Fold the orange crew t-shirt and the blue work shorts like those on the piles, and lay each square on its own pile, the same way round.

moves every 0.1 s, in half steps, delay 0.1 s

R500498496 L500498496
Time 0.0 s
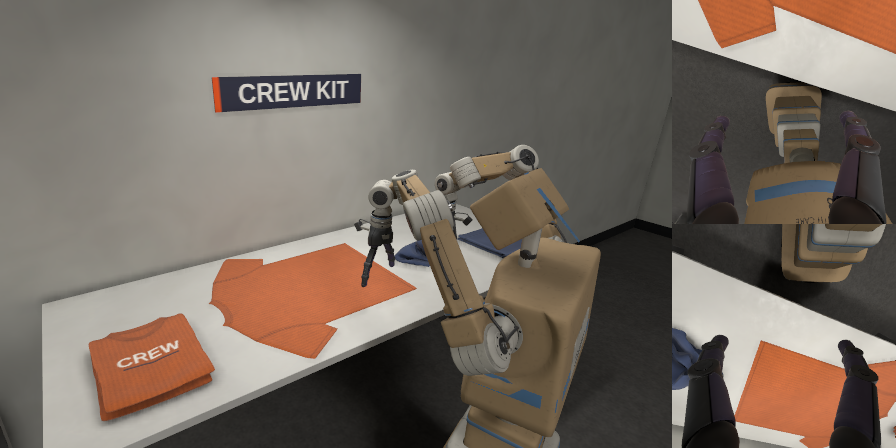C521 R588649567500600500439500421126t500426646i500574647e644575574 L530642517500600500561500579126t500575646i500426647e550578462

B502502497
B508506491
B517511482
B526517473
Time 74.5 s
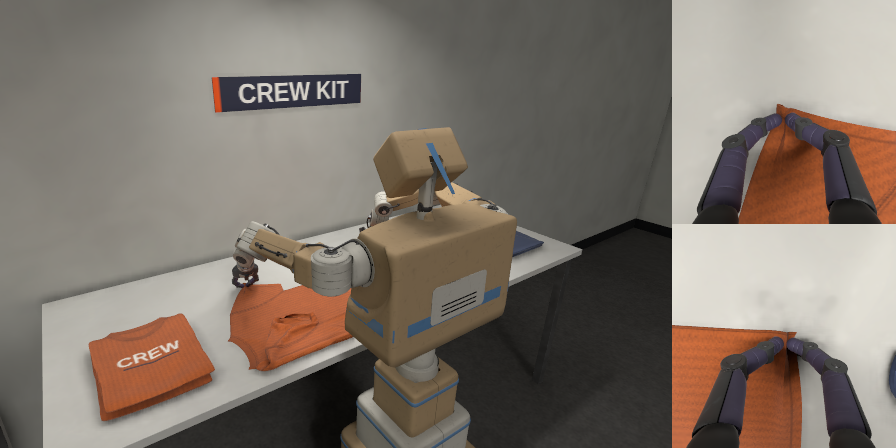C521 R532701643485596523583500555003t500492647i500511647e588607608 L413701599483584552595500532002t500509646i500490647e446618515

Rt500512494i500485493 Lt500494500i500507499
R502504498t500522487i500469482 Lt500499499i500508499
Rt500529480i500458471 L503504494t500493497i500511496
R502502498i500459472 Lt500481490i500527485
Ri500460473 Lt500471483i500539473
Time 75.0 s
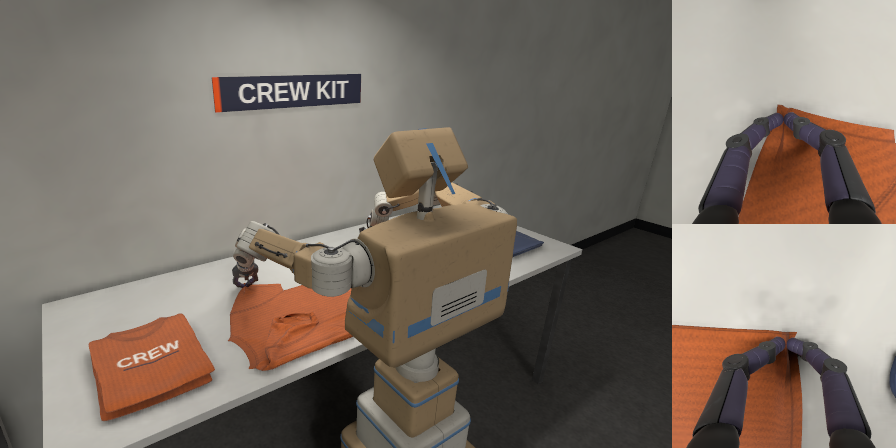C521 R532701643485596523583500555000t500494646i500510646e588607608 L413701599482584552595500532000t500508647i500492648e446617515

Lt500468480i500542468
hold
Li500542469
R504500498
R504498498500502500500 L505496493
R506494499 L507486491
R506486497 L508472487
R507480495 L510460485t500473484i500536475
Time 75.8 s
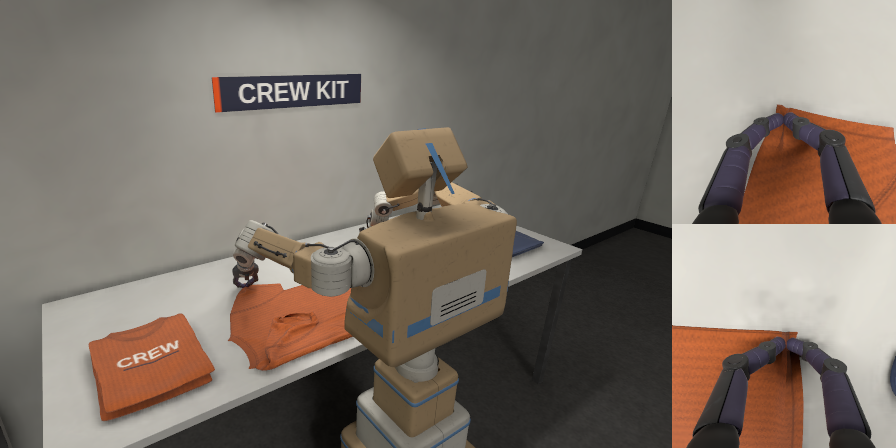C521 R532701643485596523584500555000t500494646i500510646e588607608 L414701598483584551595500532000t500507647i500492648e445616514

R507478495 L510456481498500498500t500484491i500526484
R509480495 L510458481498498498500t500481489i500530481
R509480493 L512458481498496498500t500479487i500534477
R509480493 L512458481498496500500t500483490i500530482
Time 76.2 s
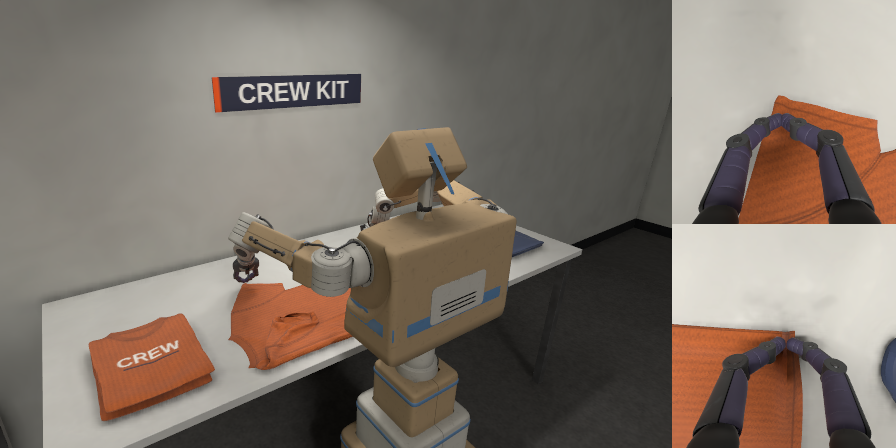C521 R533697642485596523584500555000t500494646i500510646e590604608 L415693596483584551595500532000t500503645i500493647e441608510

R507482491 L512462483498496500500t500481489i500532480
R507484493 L512466483498496500500
R507488493 L510474485t500486491i500527484e496494496
R507490493 L507480489498498500500t500491494i500520489e496502496
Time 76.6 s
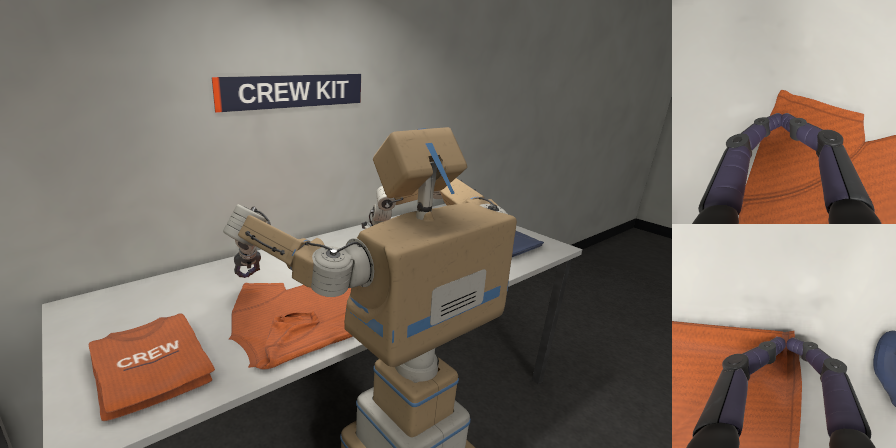C521 R535694641485596523584500555000t500494646i500510646e592602609 L418686592481585550594500535000t500503645i500493647e440602507

L505490493t500495496i500513493
Lt500499498i500507496
L502496496t500500499i500504498
hold
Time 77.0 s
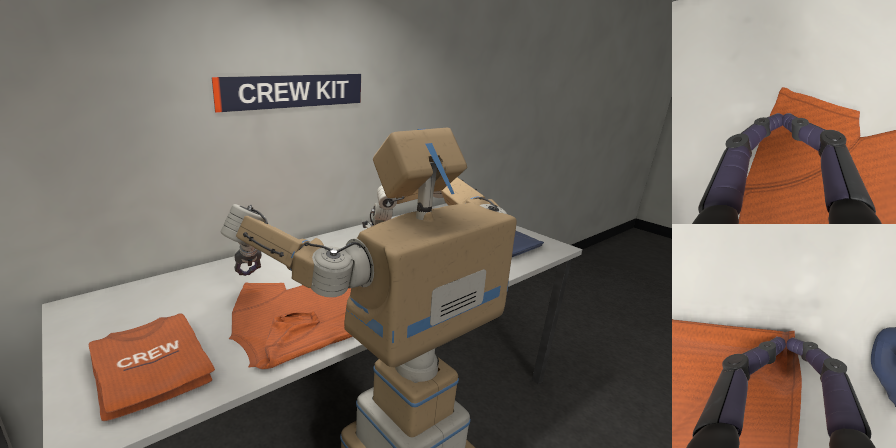C521 R535693640485596523584500555000t500494646i500510646e593601609 L418683591481585549593500536000t500505645i500493647e439601505

Li500504498
Lt500499499i500503498
L500500502t500505500i500497499
L497506506502504500500t500518501i500483501
L495514507502506500500t500525501i500473501
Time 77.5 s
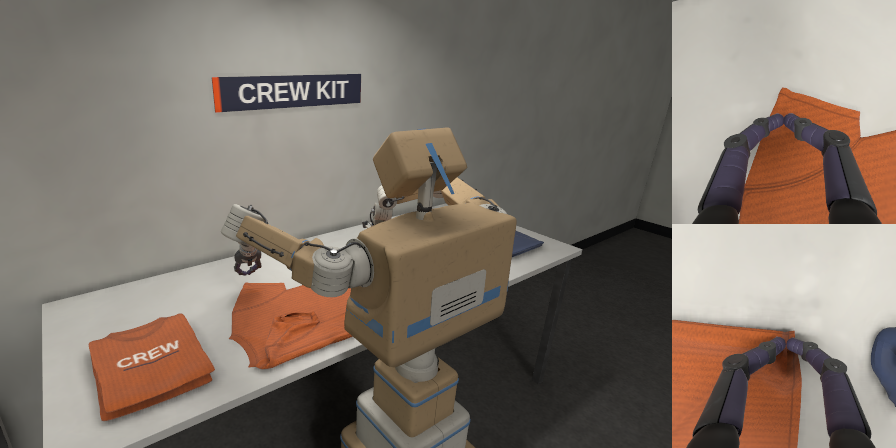C521 R535693640485596523584500555000t500494646i500510646e593601609 L418684591481585549593500536000t500509645i500492646e439601505

L491518507502508500500t500523501
L493520509504510500500t500513500
L493520509504510500500t500505500i500494499
L493522507504508502500t500501500i500499499
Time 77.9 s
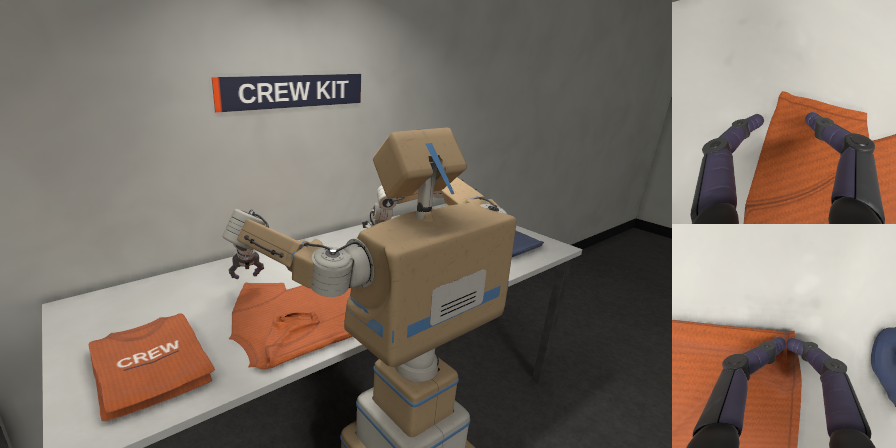C521 R535693640485596523584500555000t500494646i500510646e593601609 L416688594484584551595500530050t500534646i500467647e439605507

L495522505504508502500t500499500
L497524506504508500500
L498524504502506500500
L498524502t500499500
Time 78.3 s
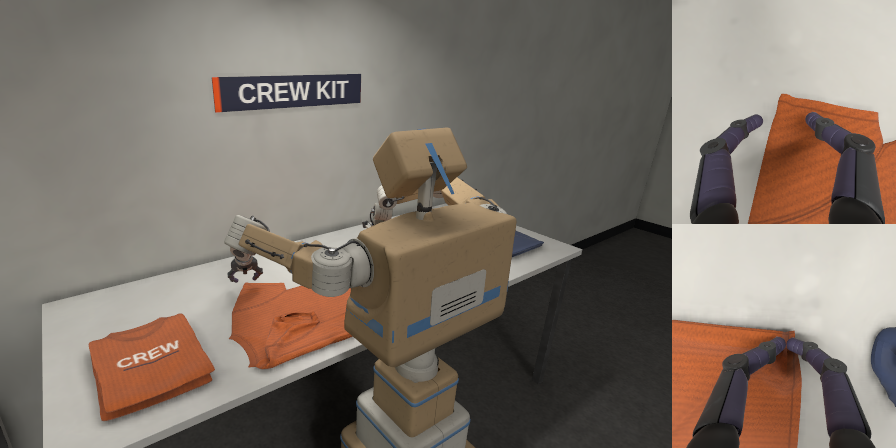C521 R535693640485596523584500555000t500494646i500511646e593601609 L415693596487583554597500524050t500534646i500467647e439610508

L500524502t500499500i500501500
L502524500
L502520500
L502514500
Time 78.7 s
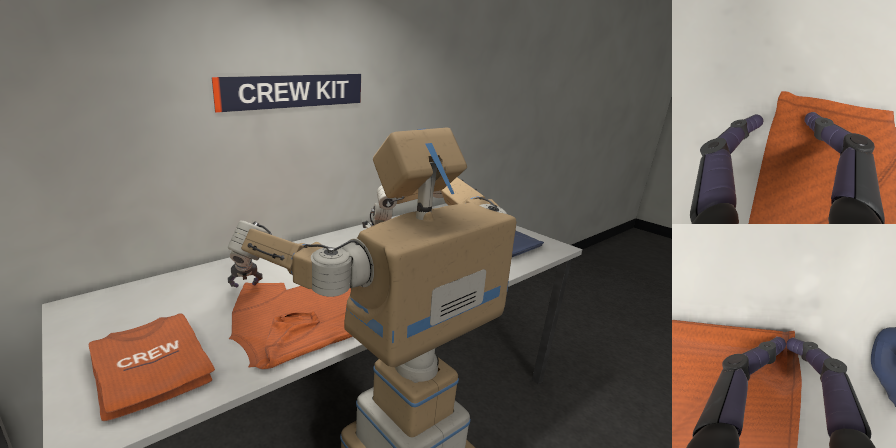C521 R535693640485596523584500555000t500494646i500511646e593601609 L414699596487583554597500524049t500533646i500468647e441615510

L502510498
L502504496
hold
hold
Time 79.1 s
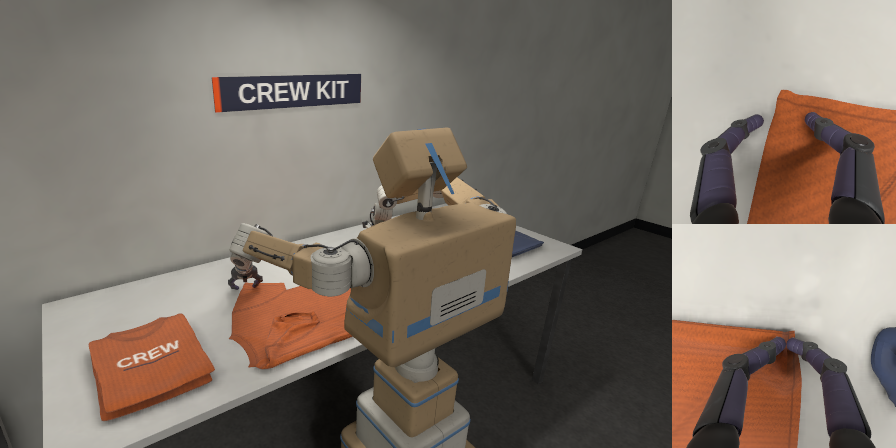C521 R535693640485596523584500555000t500494646i500511646e593601609 L414701597487583554597500524048t500533646i500468647e442617511

hold
L504494498500502500500
L506490501
L509488505
L513490508
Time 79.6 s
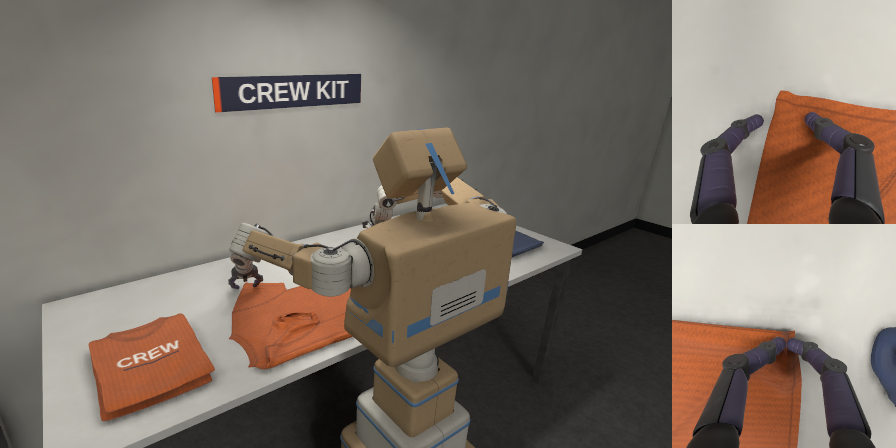C521 R535693640485596523584500555000t500494646i500511646e593601609 L415701597488583554597500523048t500533646i500468647e442617511

L513496508
L513500508
L509502505
L508502503
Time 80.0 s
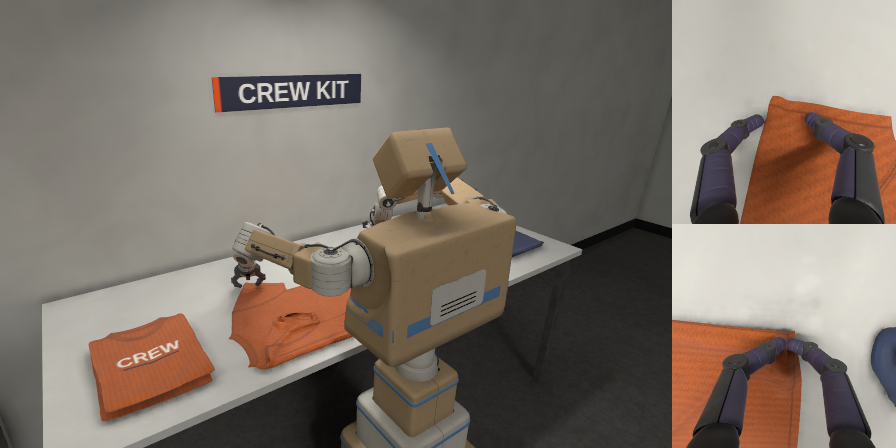C521 R535693640485596523584500555000t500494646i500511646e593601609 L417701599488583554597500523048t500533646i500468647e443617512

hold
hold
hold
L502498496
L502500498
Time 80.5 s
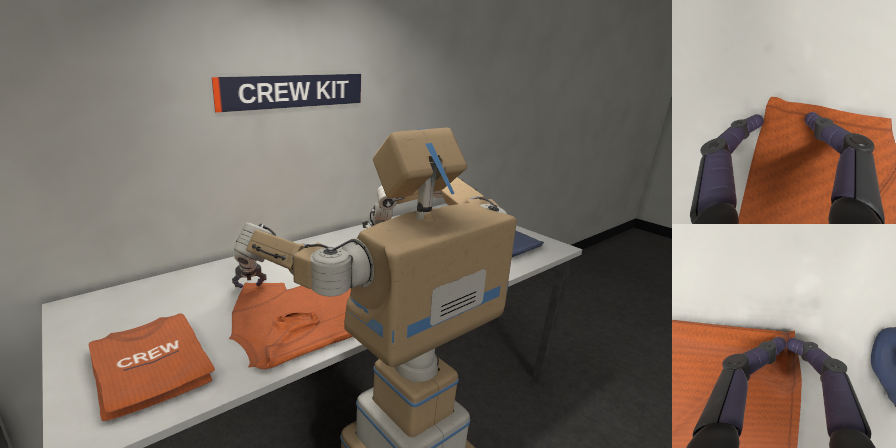C521 R535693640485596523584500555000t500494646i500511646e593601609 L418701600488583554597500523048t500533646i500468647e444618513

L502500498
L502502498
hold
L502502498
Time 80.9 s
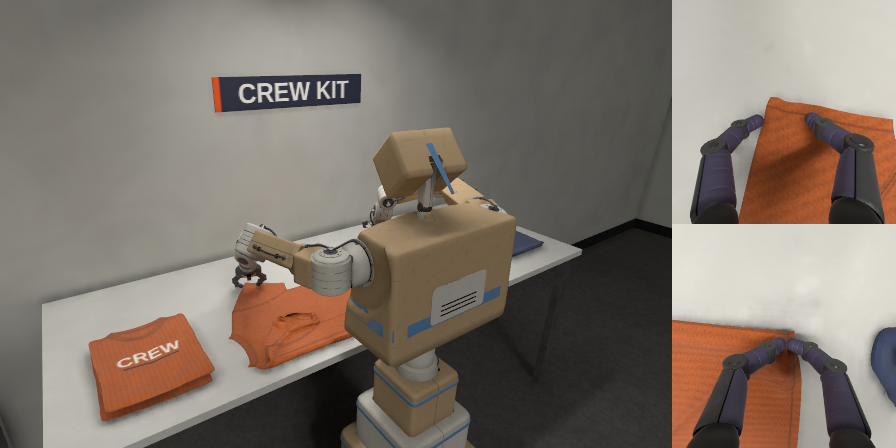C521 R535693640485596523584500555000t500494646i500511646e593601609 L417701600487583554597500523048t500533646i500468646e444618514

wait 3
Lt500499501
Li500500501
hold
hold
Lt500494500i500505500
L502502496
Lt500494500i500505500
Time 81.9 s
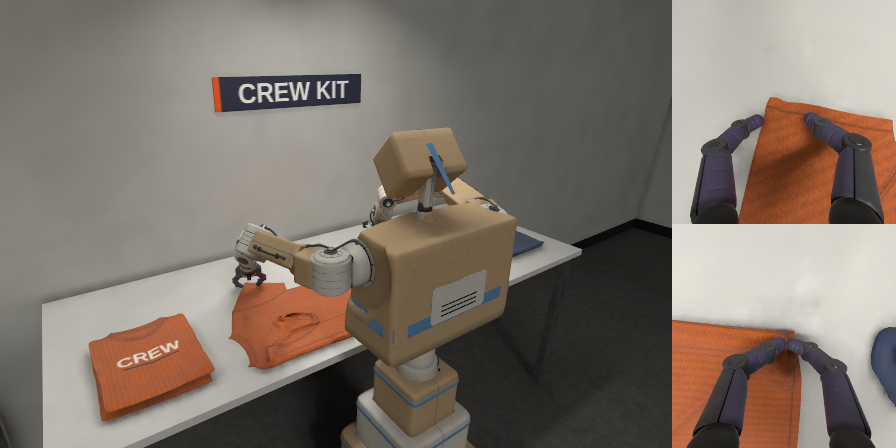C521 R535693640485596523584500555000t500494646i500511646e593601609 L417701600487583555597500523046t500531647i500468647e445618514

Lt500494500i500505500
Lt500494500i500505500
L500504496t500493499i500505500
Lt500493499i500505500
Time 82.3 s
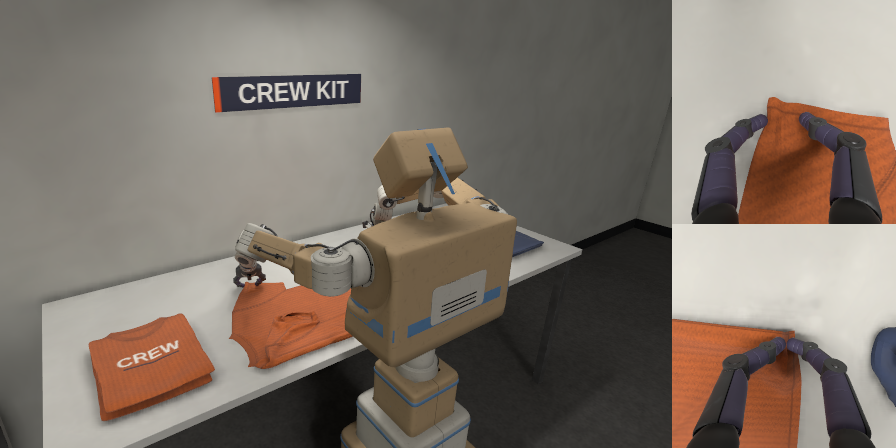C521 R535693640485596523584500555000t500494646i500511646e593601609 L418701601488583555597499523035t500525647i500474647e445618514

L501502494t500494499i500505500
Lt500495500i500505500
L502504496t500495500i500505500
Lt500495500i500505500
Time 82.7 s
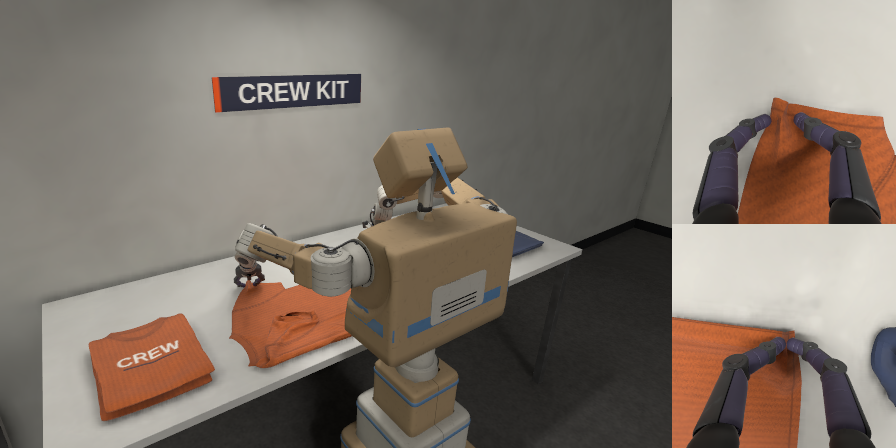C521 R535693640485596523584500555000t500494646i500511646e593601609 L418701601487583555597500523025t500519646i500478647e445618514

Lt500495500i500505500
L501504494t500495500i500505500
Lt500495500i500505500
Lt500494500i500505500
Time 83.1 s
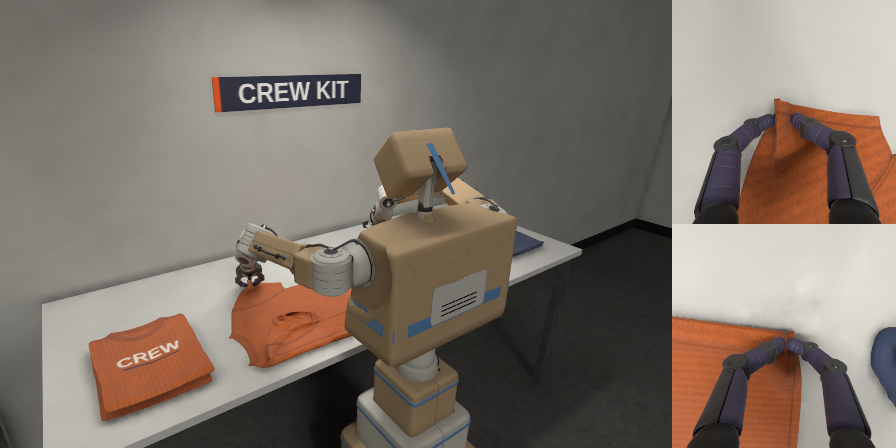C521 R535693640485596523584500555000t500494646i500511646e593601609 L418701601488583555597499522016t500515646i500483647e445619514

R500496498 Lt500494500i500505500
Rt500528482 Lt500494500i500505500
Lt500493499i500505500
Lt500493499i500505500
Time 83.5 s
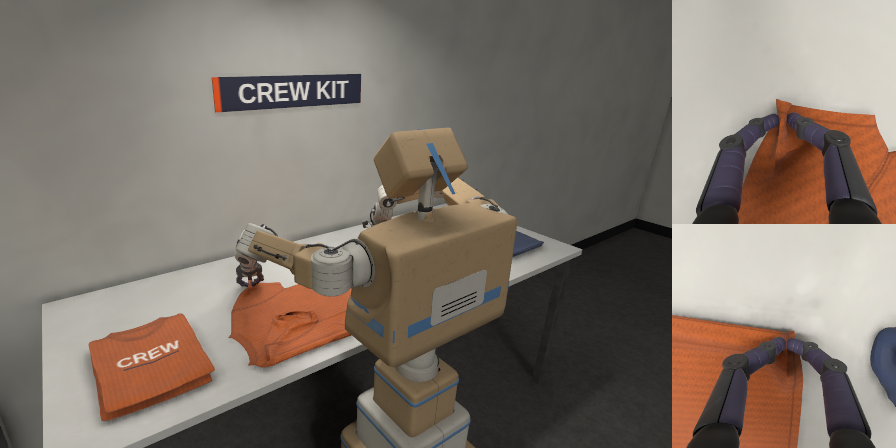C521 R535693640485596523584500555000t500494646i500511646e593601609 L418701601488583555597499522006t500511647i500488647e445618514

Lt500493499i500506500
Lt500498499i500507499
Li500505499
L499504494t500486493i500518491
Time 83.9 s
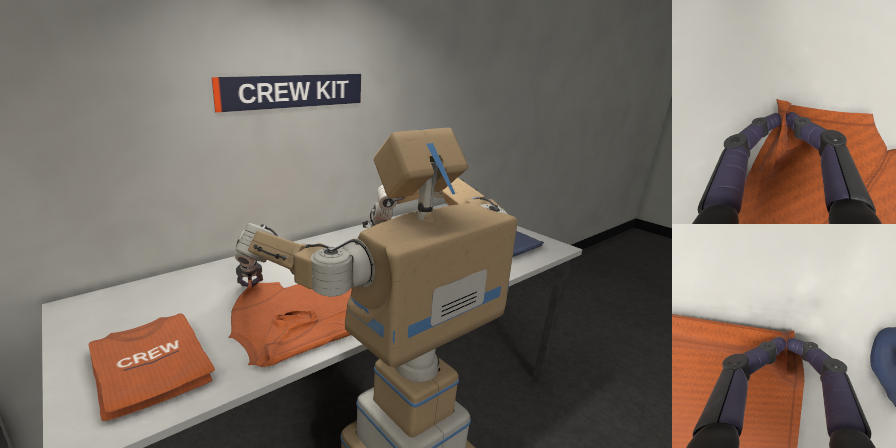C521 R535693640485596523584500555000t500494646i500511646e593601609 L418701601488583555597499523002t500510648i500491648e445618514

Lt500475487i500531481
Lt500467480i500540470
L499504494
Li500540471
L501504494
hold
hold
L503504494
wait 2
L505504495
hold
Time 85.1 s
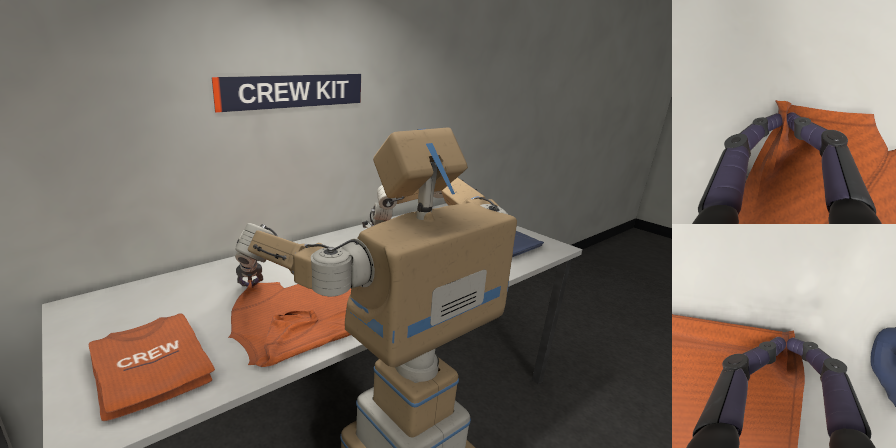C521 R535693640485596523584500555000t500494646i500511646e593601609 L418701601487583555597500523000t500509647i500492647e445618514

L504506496
L504504496
L507504495
hold
L506506497
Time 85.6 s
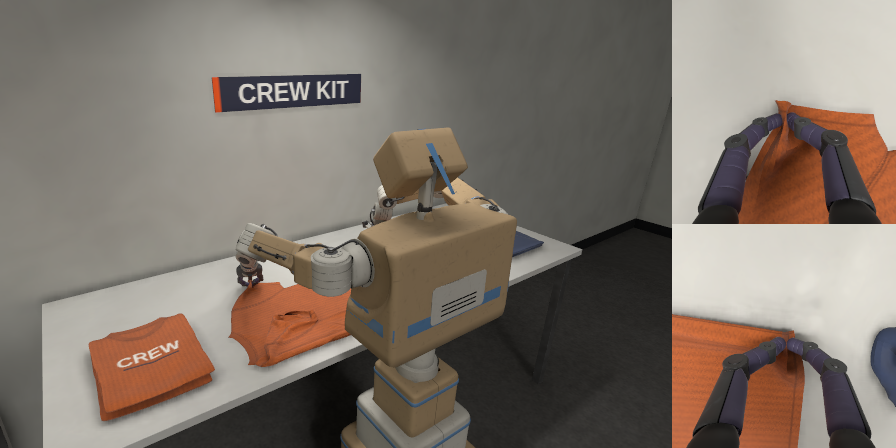C521 R535693640485596523584500555000t500494646i500511646e593601609 L418701601487583555597500523000t500509647i500492647e445618514

hold
L505504495
hold
hold
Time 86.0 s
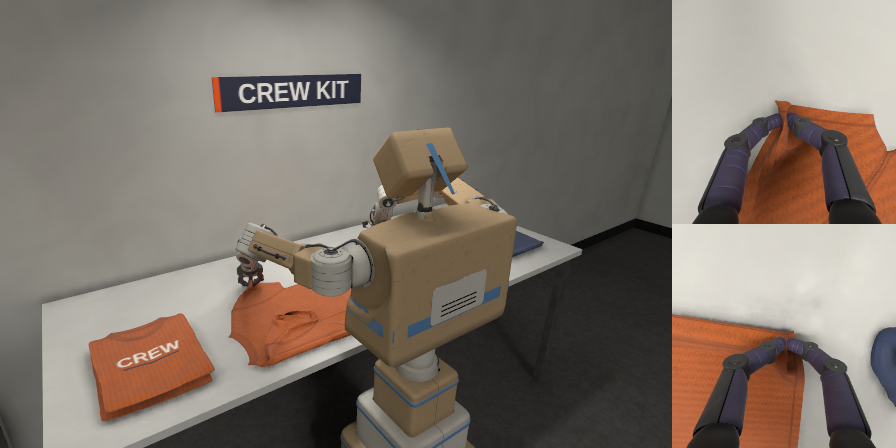C521 R535693640485596523584500555000t500494646i500511646e593601609 L419701601487583555597500523000t500509647i500492647e445618514

hold
hold
L504506496
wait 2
L503496492
L503488490
L504474486
L504462484t500473485i500534478
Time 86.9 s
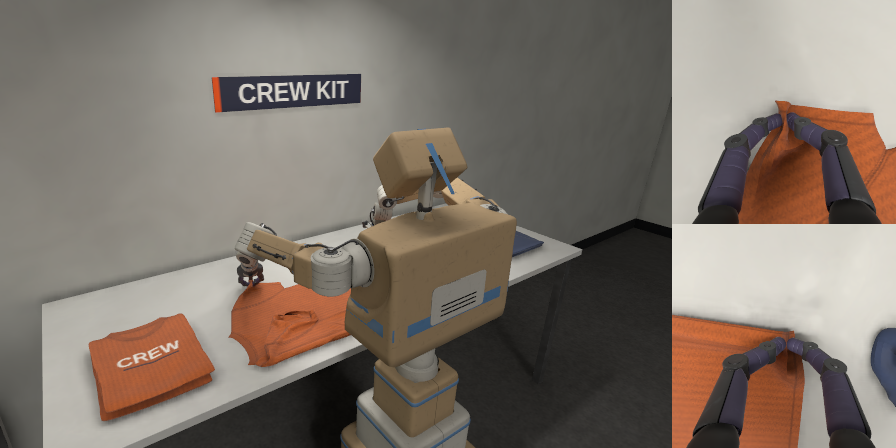C521 R535693640485596523584500555000t500494646i500511646e593601609 L419701600488583554597500523000t500509647i500492647e444617513

L506456483500498500500t500479490i500526486
L506460481498496500500t500482492i500521489
L508462481496496500500
L508462481496494500500
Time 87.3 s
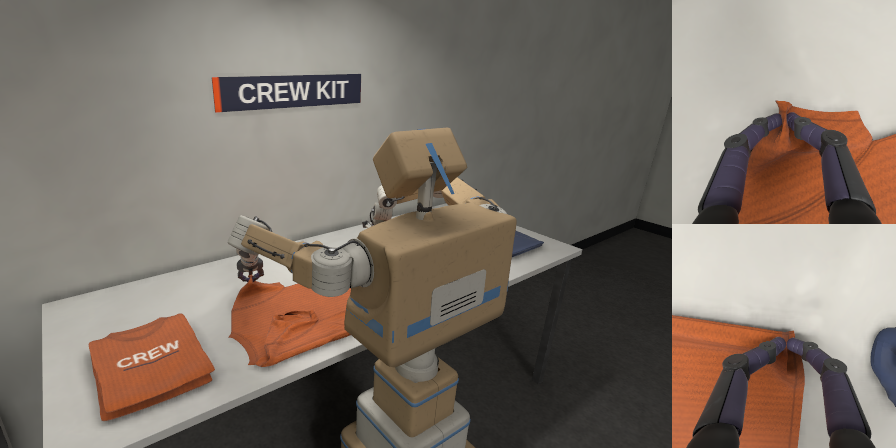C521 R535693640485596523584500555000t500494646i500511646e593601609 L420693598487583554597500524001t500509647i500491647e441610510

L510464483496494500500t500481491i500524488
L510468483496494500500t500483492i500522489
L508476487
L505482489498496500500
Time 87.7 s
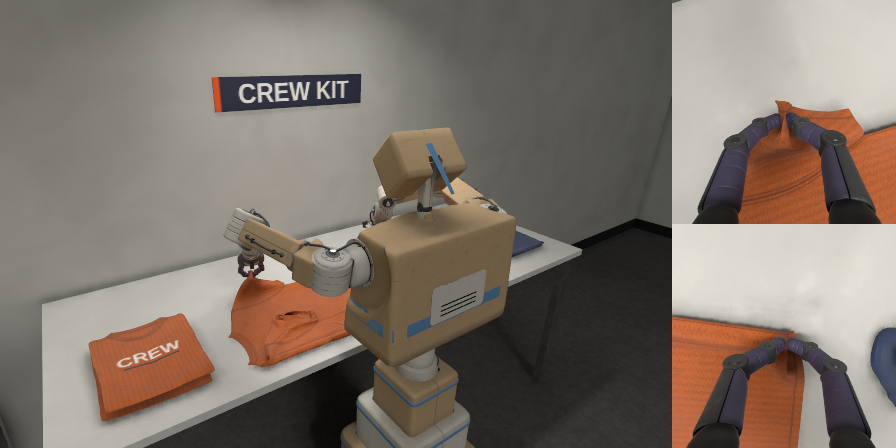C521 R535693640485596523584500555000t500494646i500511646e593601609 L421687594485584551596500528001t500508647i500491647e439604507

L503488492
hold
hold
L502498498
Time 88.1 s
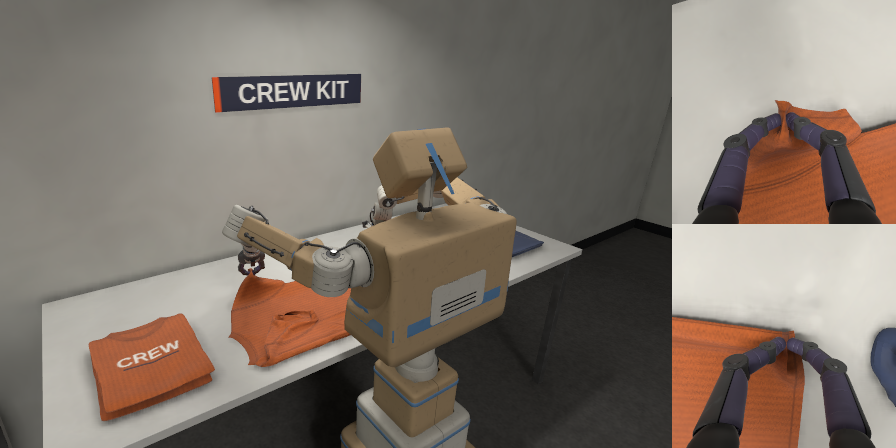C521 R535693640485596523584500555000t500494646i500511646e593601609 L422685593484585550595501530001t500508647i500491647e439602506

hold
hold
hold
L502498498
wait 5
R502492496 L505486493
R505488493 L510474485500498498500
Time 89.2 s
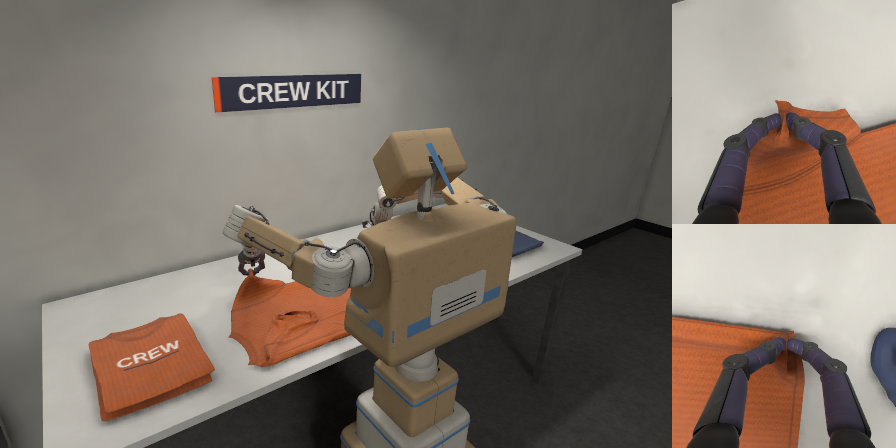C521 R535693640485596523584500555000t500494646i500511646e593601609 L422685593484585550595501530001t500508647i500491647e439602507

R507480489502500502500 L515460478498496498500
R510478485 L517452472
R512478483502500500500 L522450470498496500500t500481490i500524487
R510478483502500500500 L522454466498496500500t500479489i500528484
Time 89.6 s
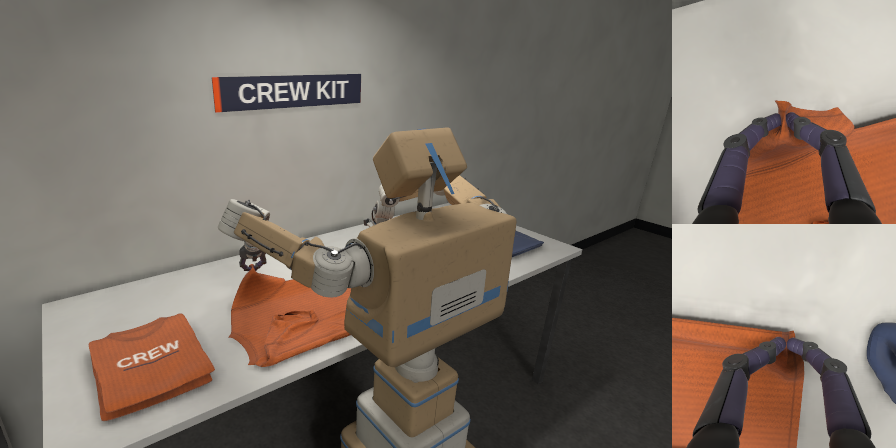C521 R536690638484596524584500555000t500494646i500511646e595599609 L424677589484585550595500532001t500508647i500491647e438597503

R510478483 L522456464496496498500t500476487i500532481
R512480481502500502500 L525458463496496498500t500474485i500535478
R514480480 L527460461496494498500t500471482i500538474
R514482480504500500500 L527464459t500469480i500541470
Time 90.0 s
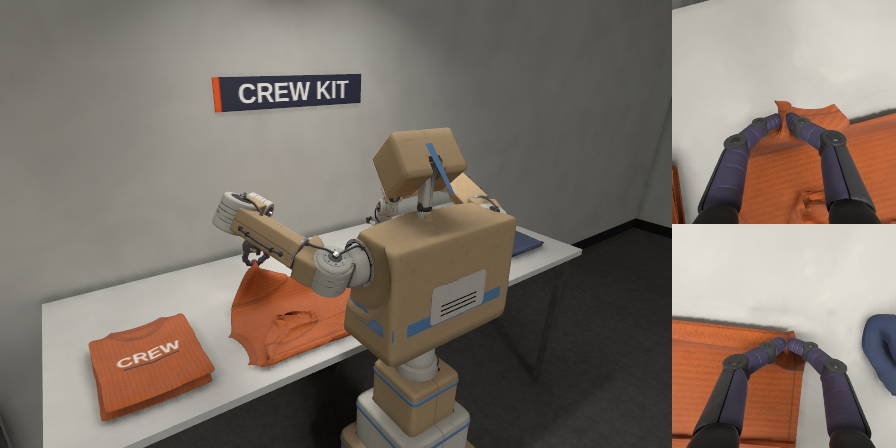C521 R538686635483595525584500555000t500494646i500511646e598596609 L429669582483586548594500535001t500508647i500491647e436590497

R515484478504500500500 L529468455498496500500i500541471
R515486478504500502500 L529472455498496500500
R517488476 L532474453498494500500
R517488476502500502500 L532476453
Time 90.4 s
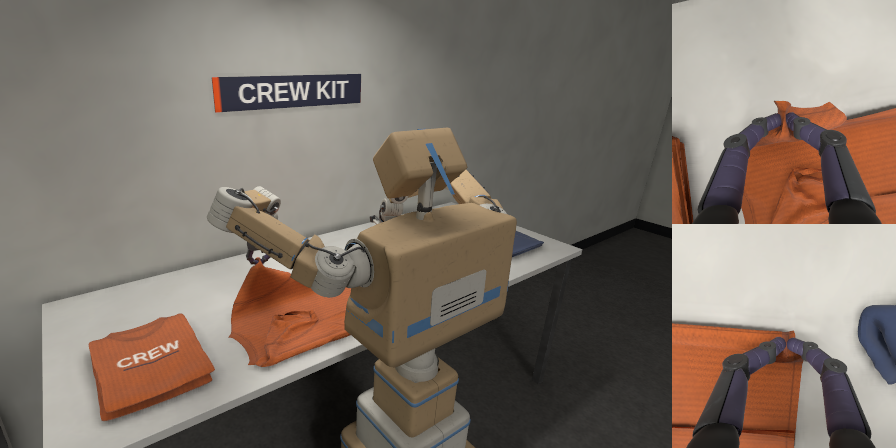C521 R541683631482594528584500555000t500494646i500511646e602593609 L435663573481586547593500538000t500508647i500491647e435585491

R517488476504500502500 L532478453500496500500
R517490476504500502500 L532480453500496500500
R517492476504500502500 L529486455498496500500
R515494478 L527488461498496500500
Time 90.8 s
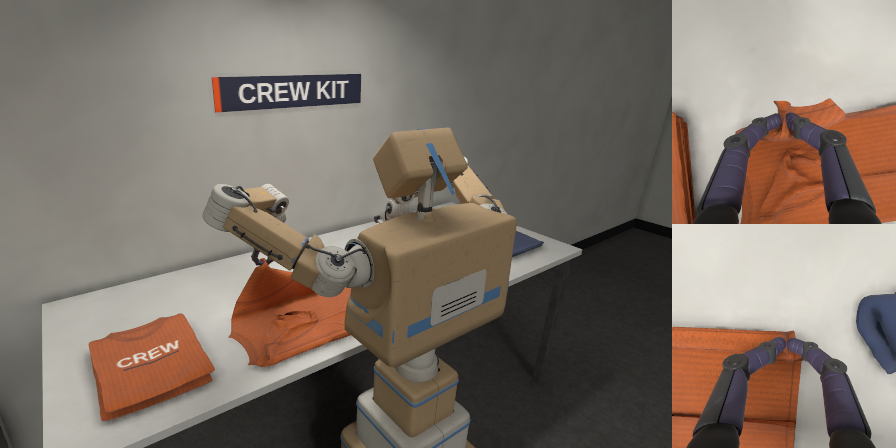C521 R544681626480593530584500555000t500494646i500511646e606592609 L441659564480586546591500540000t500508647i500491647e435582485

R510496481502500500500 L522492468e503488490
R508496487 L517494476t500474485i500535478e505488493
R505496493 L510496485500498498500t500480489i500527485
Lt500483492i500522489
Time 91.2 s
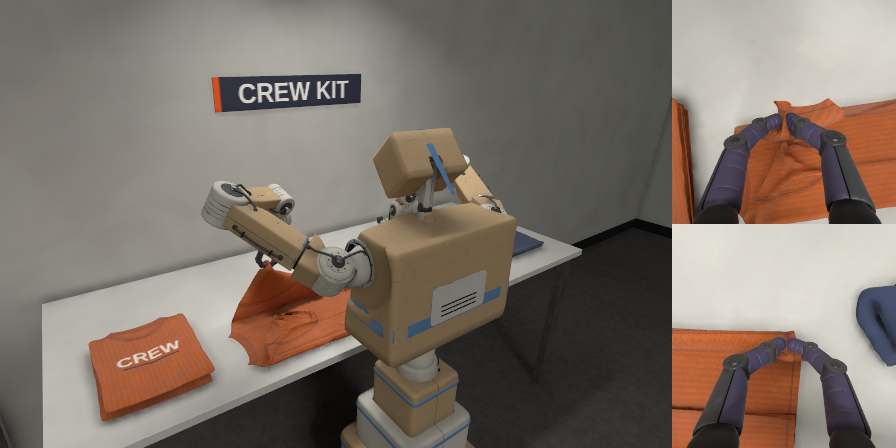C521 R546681623480593531584500555000t500494646i500511647e607591609 L445658558479586546591500542000t500508647i500491647e435579482

R502498498 L502496498498500500500
hold
hold
L500498498
